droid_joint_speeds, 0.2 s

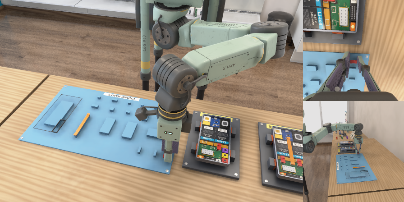R joints -66 104 81 105 74 95 46, 692 95 892, 0 0 -100, 100 5 0, 21. Torso joints 587. Camera 1108 159 1433, -73 -20 -66, -26 97 0

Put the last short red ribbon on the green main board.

[-0.17, 0.11, -0.20, -0.06, -0.16, 0.17, 0.19, 0.84, -0.001]
